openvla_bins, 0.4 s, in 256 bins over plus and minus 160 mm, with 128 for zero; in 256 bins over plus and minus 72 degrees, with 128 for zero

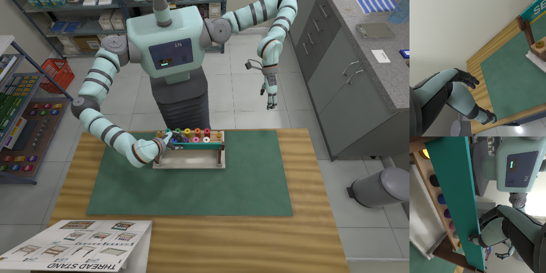R -96 33 764, 67 35 66, 2 -89 45, 8, tips 13 29 105, 18 49 105, 3 50 105. L 264 -158 805, 5 47 88, -26 -85 47, 68, tips 12 1 105, 18 -79 105, 3 -79 105. Base. Camera 913, -5 -48 -88

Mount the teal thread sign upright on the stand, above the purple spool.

127 128 127 128 128 128 107 128 118 128 128 138 128 128 137 128 128 128 128 128 128 128 214 128 128 128 128 128 128 128 128 128 128 128 128
